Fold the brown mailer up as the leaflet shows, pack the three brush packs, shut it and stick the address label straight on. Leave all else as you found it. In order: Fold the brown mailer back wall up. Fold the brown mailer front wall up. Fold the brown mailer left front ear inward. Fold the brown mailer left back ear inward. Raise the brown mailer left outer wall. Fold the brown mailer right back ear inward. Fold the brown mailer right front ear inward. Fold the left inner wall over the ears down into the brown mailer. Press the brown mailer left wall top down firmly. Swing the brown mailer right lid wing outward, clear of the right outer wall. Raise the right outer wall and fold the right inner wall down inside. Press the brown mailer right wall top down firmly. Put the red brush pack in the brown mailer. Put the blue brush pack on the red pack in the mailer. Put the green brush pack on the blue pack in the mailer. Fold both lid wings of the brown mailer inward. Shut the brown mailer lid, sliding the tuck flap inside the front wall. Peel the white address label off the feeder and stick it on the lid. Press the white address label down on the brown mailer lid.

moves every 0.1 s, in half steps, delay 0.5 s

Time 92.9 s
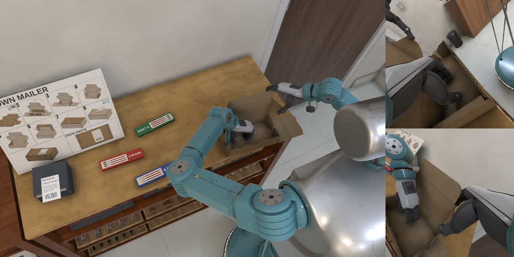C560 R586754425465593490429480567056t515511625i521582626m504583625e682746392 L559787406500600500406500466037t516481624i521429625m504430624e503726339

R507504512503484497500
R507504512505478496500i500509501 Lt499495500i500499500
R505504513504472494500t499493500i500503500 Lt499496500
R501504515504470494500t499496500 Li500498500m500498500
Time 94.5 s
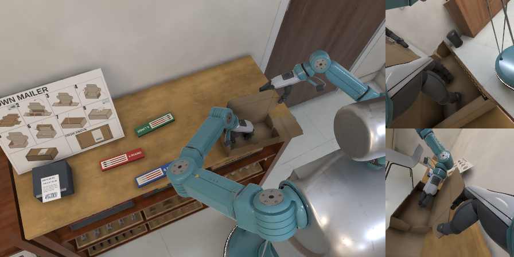C560 R586755432483597481402482492055t515511624i521581626m504581625e675731409 L559787406499600500406499466037t516481624i521430624m504429625e503726339

R486504508495474493500
R485504506498478490500i501500500 Lt499490499i500503500
R487504505500482489500 Lt499492499i500502500m500499500
R487506505502484489500t499502500 Lt499494499i500501500
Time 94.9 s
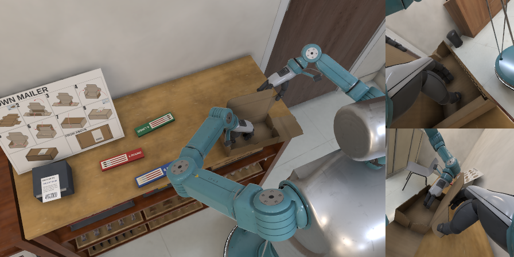C560 R585755434487595470407478470054t515512624i521581625m504581625e664727413 L559787406499600500406499466037t516481624i521429624m504429624e503726339

R489504504503486490500 Lt499495500i500500501
Lm500499501
R501502502501504502500 Lt499494500
R509502501502518510500t498501499i500501500
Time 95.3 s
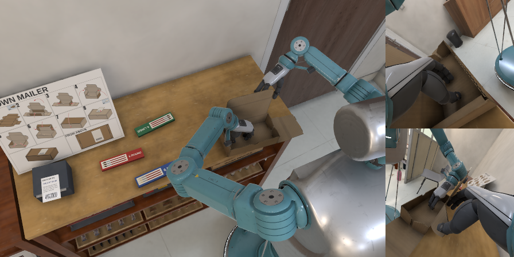C560 R583756435498594467412482455053t515512625i521580625m504581625e653721416 L559787406499600500406499466037t516481624i521429625m504429624e503725339

R516498498501528515500 Lt499495499i500499500
R518498497502532512500 Lt499496500
R515498494504532509500 Lm500499500
R512498493506532504500t499501500 Lt499496500
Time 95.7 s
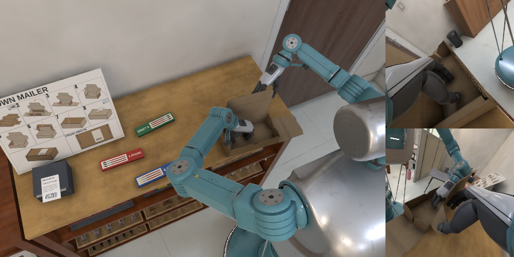C560 R582756435503595468414486451052t516513625i521580625m504581625e649719416 L559787406500600500406500466037t516481624i521430625m504428625e503726339

R512498491506534500500
R507496491507532497500 Lt499495500
R506492489506530498500t500500501 Lt499494499i500500501
R505486490502528499500t501499501 Lt499493499i500501500m500500501
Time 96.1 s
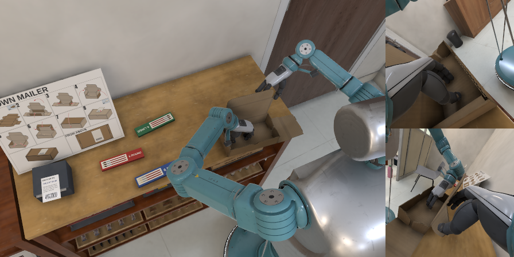C560 R585755434488595472407479471053t514513624i521581625m504581625e665728413 L559787406500600500406500466037t517481624i521430625m504428625e503726339

R503478492500524500500
R501466497500518500500
R505458502500510500500
R515454507500504500500
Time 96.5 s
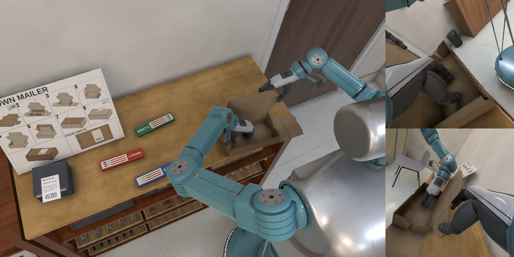C560 R587754431483597481402481493052t514514624i521581625m504581625e676732409 L559787406499600500406499466037t517481624i521429625m504428625e503725339

R534462511
R560476516
R575490518
R583496520e567480485
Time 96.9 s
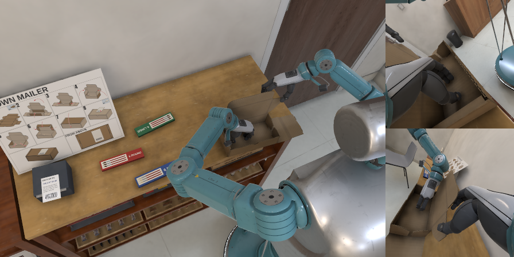C560 R588747430480597484402481506053t515513625i521581625m504581625e680731409 L559787406500600500406500466037t517481624i521430624m504429625e503726339

R566498516
R534500511
hold
hold
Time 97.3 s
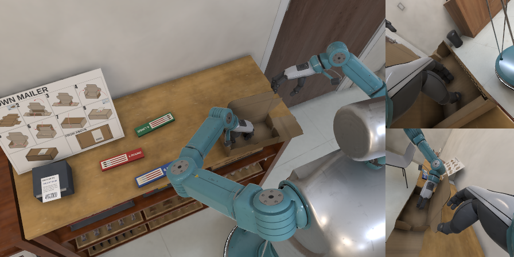C560 R597741432480597484402481507053t515513625i521581625m504581625e685728409 L559787406500600500406500466037t517481624i521430624m504428625e503726339

hold
R527526481504502505500t500495500i500505500m500506500
R558552461510502509500t500489500i500511500m500511500 Lt499492499
R573562451512502510500t500484500i500515500m500516500
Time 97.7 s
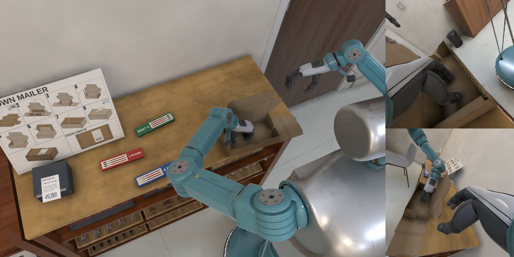C560 R608740435480597484402481507053t515513625i521581625m504581625e696725406 L559787406500600500406500466037t516481624i521430624m504429625e503726339

R571562451512504510500t500482499i500514500m500517500
R566562453512504510500t500483497i500517497m500518499 Li500501500
R564564454512502508500t500483493i500517494m500518495e576458419 Lt499491499
R559568454509502512500t500484492i500518491m500517492e560464421
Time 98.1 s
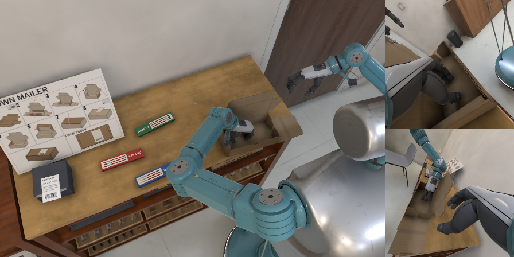C560 R614745430477596488403477507062t515508625i521586626m504586625e705726399 L559787406500600500406500466037t517481624i521429624m504428625e503726339

R550574453507504512500t500482490i500518488m500516489e538494415
R540584453505506513500t498483488i500518487m500513490e515530404
R532590454504506516500t500488491m500512490e493554398
R525594454503504518500t501494494e476562398
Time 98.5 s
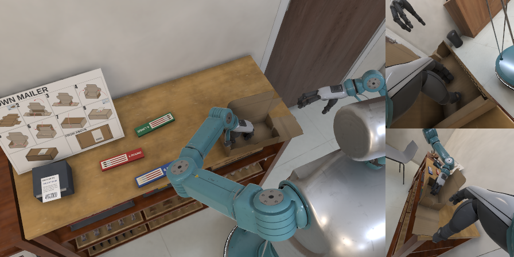C560 R629758420469595498405469507096t515487622i521607623m504608624e724720381 L559787406500600500406500466037t517481624i521430624m504428625e503726339

R519590454502504516500t501497497
R510560470502504510500t501499498
hold
R499504503
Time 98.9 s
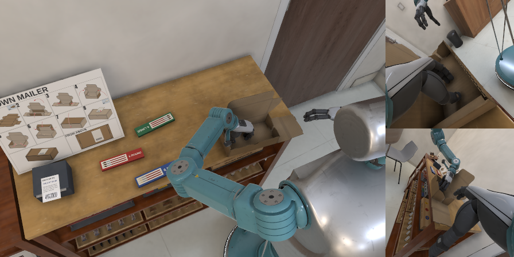C560 R637772412460591503409459508096t514468611i521626610m504624613e729721366 L559787406500600500406500466037t517481624i521429624m504428625e503726339

hold
hold
R480520482500514500500
R462540463498528501500
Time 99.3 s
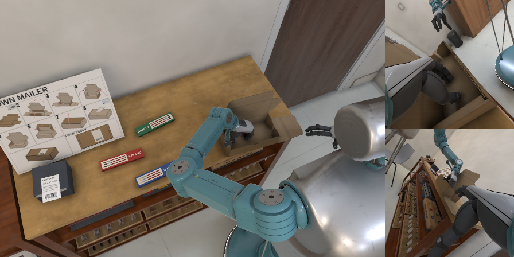C560 R640787404450586506414450511096t515464607i521630607m504630608e723733347 L559787406500600500406500466037t516481624i521429624m504428625e503725339

R456550459498530501500
R462552467500528500500
R469562480500520500500
R474568493500512500500
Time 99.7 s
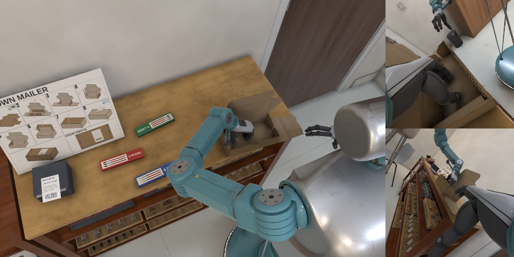C560 R640787404451587507414450511096t516464606i521630607m504630608e723733348 L559787406500600500406500466037t517481624i521429624m504428625e503725339

R475566507
R476558516
R473538523
R468516529e485518534
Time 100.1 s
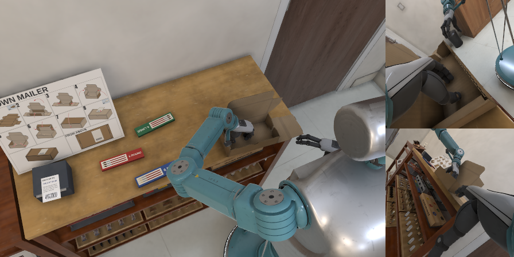C560 R631800395453586517419450531096t516464606i521630607m504630608e713740333 L559787406500600500406500466037t517481624i521429624m504428625e503725339

R474498527
R486486520
R496476512
R504472509m500501500
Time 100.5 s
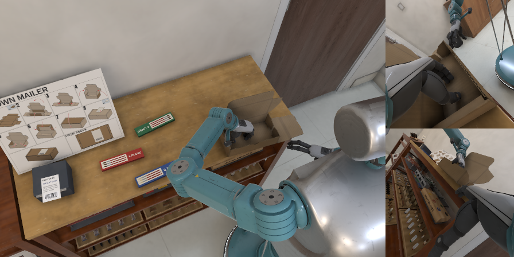C560 R625812398453586518420449532096t516464606i521630607m504630608e703748334 L559787406500600500406500466037t517481624i521429624m504428625e503725339

R505480507
hold
R500498504
Rm498501499
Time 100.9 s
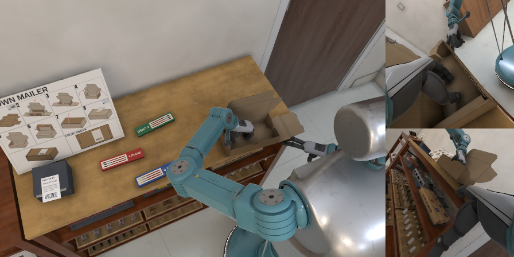C560 R622809402453586519420450532096t516464606i521630607m505630608e704748339 L559787406500600500406500466037t517481624i521429624m504428625e503725339

R500498504t500502502i500495503m498497502
R498486507500498500500t500508507i500490508m499491507
R497472510497494499500t500512510i500487510m499488510
R495464510497490499500t500511508i500489509m499489509
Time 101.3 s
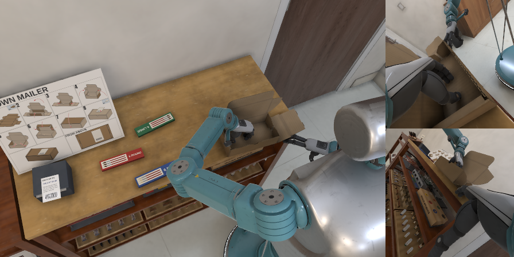C560 R622807402453586519420450532096t516464606i521630607m505630609e706747339 L559787406500600500406500466037t517481624i521429624m504428625e503725339

R494464511498490501500t500508505i500487508m499488508
R490464514498488501500t500505503i500487508m498488507
R489464517498486501500t500504502i500487506m498488504
R489466517500484500500t500504502i500488504m498488502 Lt499494500
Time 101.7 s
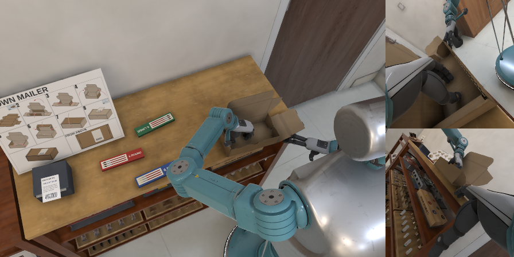C560 R622804403453587518419450530096t515470612i521621614m505622615e708746341 L559787406500600500406500466037t517481624i521429624m504428625e503725339

R487468518500484500500t500505503i500490502m499489500
R485472516497482499500t500508504i500490500m500488500
R484476515497482499500t500507504i500489500m500488500 Lt499495500i500501501
R482478513498482501500t500510503i500489500m500488500 Li500500501
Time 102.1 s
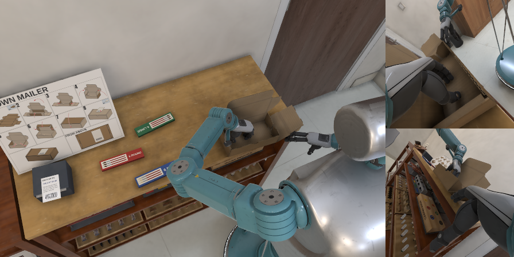C560 R621796405452587513416450522096t516479618i521606624m505605625e712744348 L559787406500600500406500466036t517480624i521429624m504429625e503725339

R482480513500482500500t500510502i500489500m500495500 Lt499496500
R480484516500484500500t500509501i500496500m500495500 Lt499497500i500499500m500499500
R480486514500484500500t500510500i500496500
R480484514500484500500t500512500 Li500498500
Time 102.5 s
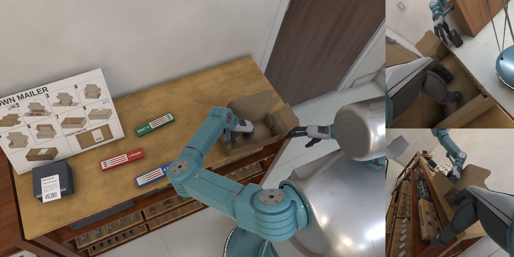C560 R618790408451587507414450511089t515487622i521592625m504589625e712743357 L559787406499600500406500466036t517480624i521429625m504429625e503725339

R480482516499486498500t500512500 Lt499498500m500499500
R481480518497486499500t500504501i500497500m500499500
R484478519498486501500t500515500i500489499m500495499 Lt499497500i500500501
R484474519500488500500t501527497i499481497m500491498 Lt499495500i500501501
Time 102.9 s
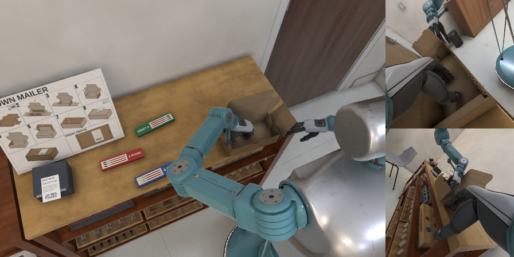C560 R614786410450586501414450501069t516499624i521583626m504581626e709744365 L559787406500600500406500466036t517480624i521429625m504429625e503725339

R484472519500488500500t502529494i499482496m500492497 Lt499494499i500502500m500501500
R484470521500488500500t500494500i500510501m500507501 Li500501500m500501500
R484470519500490500500m499512502 Lt499495499i501500500
R481470518500490500500m499513502 Lt499496500m500499500
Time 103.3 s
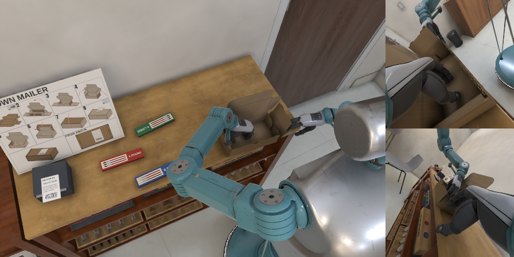C560 R610781413450587495414450492054t515510625i521578626m504578625e706744373 L559787406499600500406499466036t517480624i521429624m504428624e503725339

R480470516500492500500t499492500m499508501 Lt499495500
R477472513500492500500i500501500 Lm500500501
R476478511500492500500m500502500 Lt499494500i500501501
R472486511500492500500 Lt499493499i500502500m500501500
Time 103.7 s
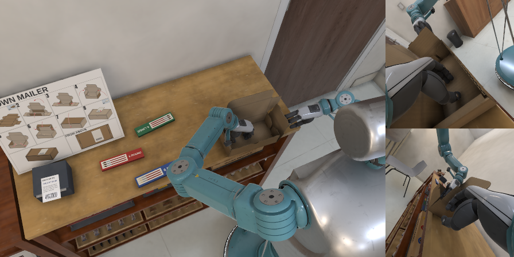C560 R607775417451587491415450484041t516521624i521576625m504578625e702743380 L559787406500600500406500466036t516480624i521430624m504429624e503725339

R469494508500494500500m501500500
R468502506498494501500m501499500 Lt499495500i500500501m500499500
R467506504499494503500 Lt499496500
R467512502498494505500m500499500
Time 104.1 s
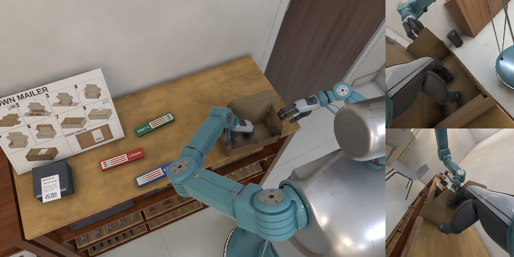C560 R603769419451587488416450479055t515513624i521581626m503585626e698743386 L559787406500600500406500466036t516480624i521429625m504428625e503725339

R468516500498496505500m500499500 Lt499496500i501499500
R470520499497498508500i500502500 Lt499497500i501498500
R474524499495500510500i500503500m500499500
R483528500496500512500 Lt499498500
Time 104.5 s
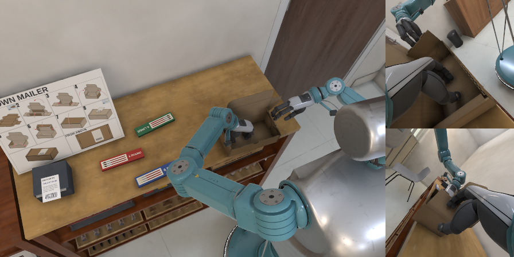C560 R596768420451586485418449475053t515513624i521579626m505583625e691744390 L559787406500600500406500466036t516480624i521430625m504428625e503725339

R487530501495500515500m499499500 Lt499496500i500500501
R493532503496500517500i500499500 Lt499494499i500501500m500501500
R498530505496500517500i500499500
R500520504
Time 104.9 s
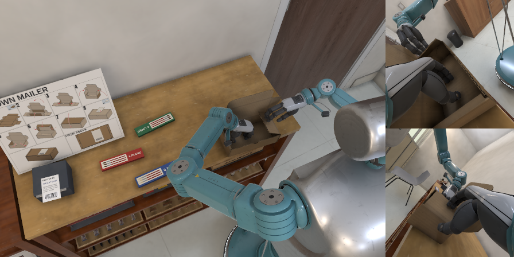C560 R590772419446582482422443474053t515513624i521580626m505581625e685747389 L559787406500600500406500466036t516480624i521429624m504428625e503725339

Lt499494500
hold
Rt500500501m500498500 Lt499493499i500502500
R499504503499500498500t500507500i500495500m500497500
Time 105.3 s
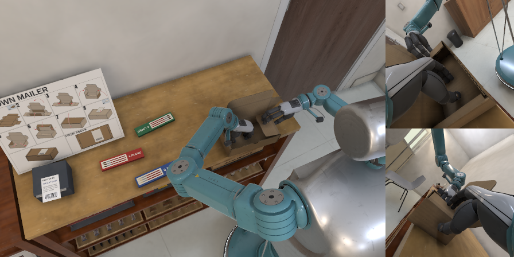C560 R588777419436574479430433476054t515513624i521581626m504582625e680750386 L559787406500600500406500466036t516480624i521429624m504428625e503725339

R497504503505500485500t501508500 Lt499493499
R493506505510498470500
R493506505512498463500t500507499i500496499m500497499
R493508505512498463500i500495499m500497499
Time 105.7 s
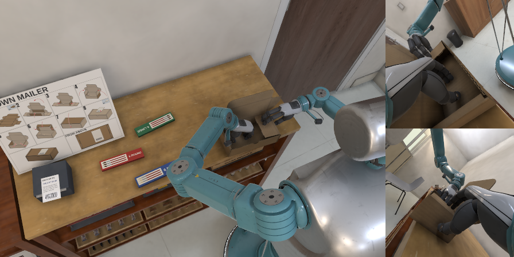C560 R588778419436574479430432476054t515512624i521582626m504582625e680750385 L559787406499600500406499466036t516480624i521429624m504428624e503725339

R493510505512498463500t499505499i500495499 L497526493
R495510504512500463500m500497500 L497524493
R496510501512500463500t500503500i500496500 L495522493
R496512500512500463500t500503500m500498500 L495520493
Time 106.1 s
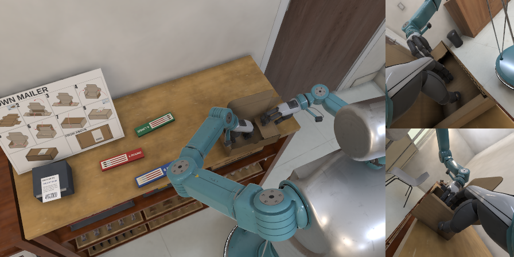C560 R588779420450585483420447472046t516518624i521578625m504579625e681747390 L559787406500600500406500466036t516480624i520429624m504428624e503725339

R496514500512500463500t500503500i500497500m500498500
R496512500512500465500t500503500i500497500m500498500 L498520494
R498506501509500477500i500497500m500498500
Rt500502500i500497500m500498500 Lt500496500i501501500
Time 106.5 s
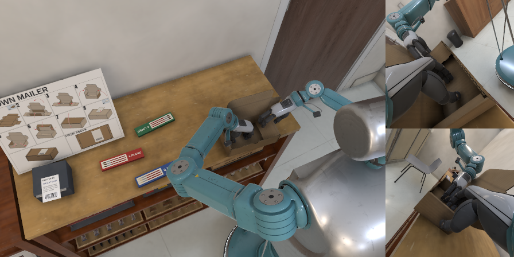C560 R588781420475596491409473468038t515522623i521575625m504576625e680743396 L559787406500600500406500466036t516479624i520429624m504428624e503725339

Rt500502500i500497500m500498500 Lt500497500
Rt500502500i500496500m500497500 Lt500498500m500499500
Rt500503500 Li500500501
Ri500496500
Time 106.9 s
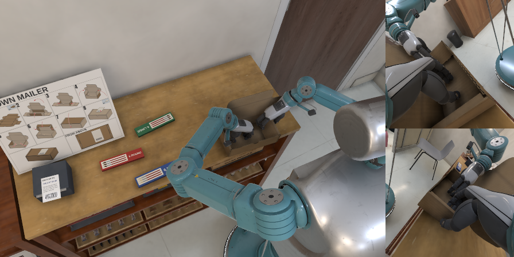C560 R588783420498600499406498467033t515525624i521573625m504574625e675740401 L559787406500600500406500466035t516478624i520429624m504429625e503726339

R501502502499500498500t500504499i499496499m500497500
R503502503501500497500t500505499i499495499 Lt499499500
R503500503501500497500t500506499i500494499m500496500
R505500502t500507499i500494499 Li501498500
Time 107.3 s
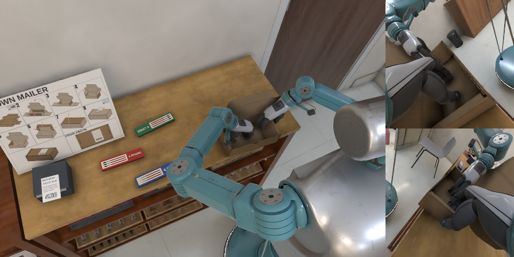C560 R588783420498600499406498467030t515527624i521571625m504572625e675740401 L559787406500600500406500466035t516478624i521429624m504428624e503725339

R503498503t501507498i500493499m500496499 Lm500499501
R503496503t501508498i500493499m500496499 Lt499500501
R503494503t501508498i500492499m500495499 Lt499499501i500499501m500500501
R503496503t501509498i500491498 Lt500497500i500501500m500501500
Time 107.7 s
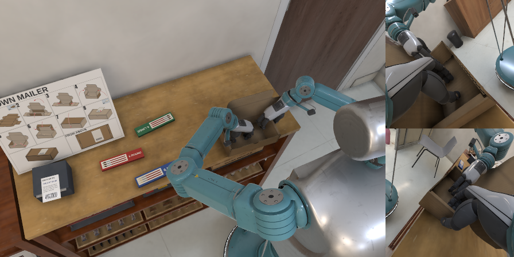C560 R589783420499600500406499467026t515529623i521569625m504570625e675740401 L559787406500600500406500466035t516478624i520430625m504428624e503726339

R503498503t501509497i499490497m501495498
Rt501511497i499489497m501494498 Lt499498500i500500501
R501500502t501512497i499488497 Lt499499500m500499500
R500502504t501513496m500494498 L497520497i500499500
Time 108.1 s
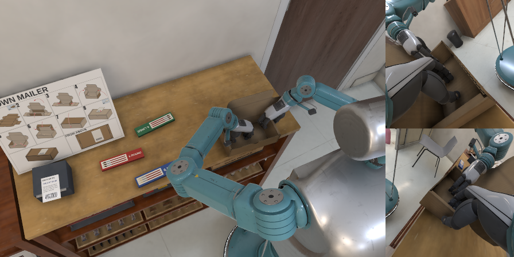C560 R590782421499600500406499467019t516533623i521566625m504567625e675739401 L559787406500600500406500466035t516478624i521429625m504427625e503725339

R493502520499496498500t501514495i500487496m500493498 L490520508498496501500
R488502535501494497500t501516495i500486496m500492498 L486520520498494501500t499500500i500498500
R482502543502492499500t501517494i499486495 L481520529501492502500
R482502541500492500500t501518493i499485495 L480520531501492502500t498500500i500500501
R482502541500494500500t502520492m500492497 L478520532501492502500t497499500i500502500m500501500
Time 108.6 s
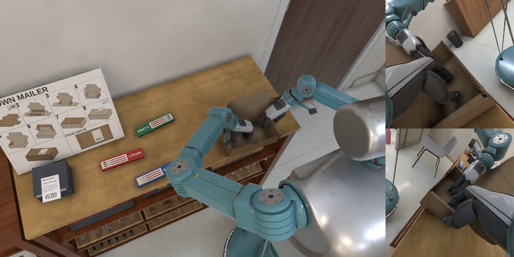C560 R590782421499600500406499467016t516534623i521565625m504566625e675739401 L559787406500600500406500466035t516478624i521430625m504428625e503725339

R482502537500494500500 L479520529501494502500t497498500
R488502524t502521492i499485495m500491497 L483520517
Rt503522491i499484494 L490520506t496499500i499501500
Rt503523490 Lt496501500
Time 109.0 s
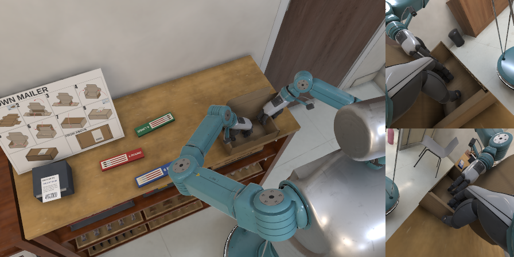C560 R587782427500600500408500462016t515534624i521564625m504565625e669737405 L557787410500600499408500462035t518477624i521428625m504427625e505725341

Rt503524490i499484494
Rt503525490i499484494m500491497 Lt496502501i499500501m500499501
Rt502516494i499490497m500495498 Li499499501
Rt500503499i500499500m500501500 Lt496502501
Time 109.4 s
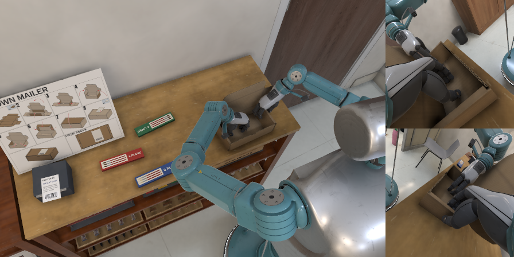C560 R585782433500600500409499459015t515534623i521563625m504565625e664735407 L555787415501600499409500459033t519475624i522428625m504428624e506725343

Rt500496500i500506501m500505501
Rt500495501i501507501m500506501
Rt500496501i500506501m500505501
Rt501497500i500504500m500504500
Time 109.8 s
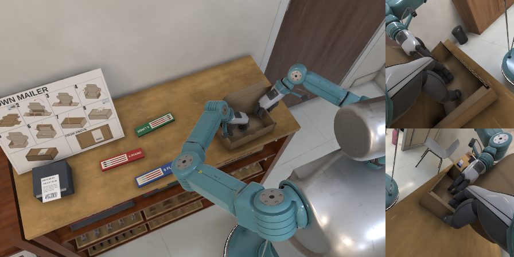C560 R585782433500600500409500459010t515536623i521560624m504561624e664735407 L555787415500600499409500459033t519476624i522429625m504428624e506725343

Rt501497500i500502500m500502500
hold
R499502503499500498500t500496501i500502501m500501501
R496504501500500496500
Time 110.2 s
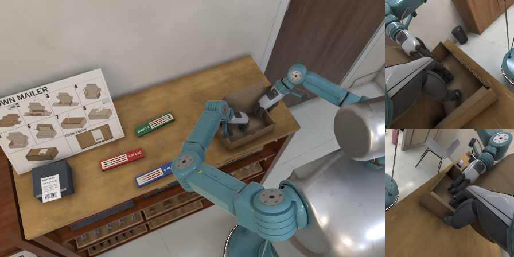C560 R585782433500600500409500459016t514533623i522563624m504564624e664735407 L555787415500600500409500459033t519476624i521429625m504428625e506725343

R494506500502500495500t500497501
R491508499502500495500i500501500
R491508499502500495500t500498500
R493506498502500493500
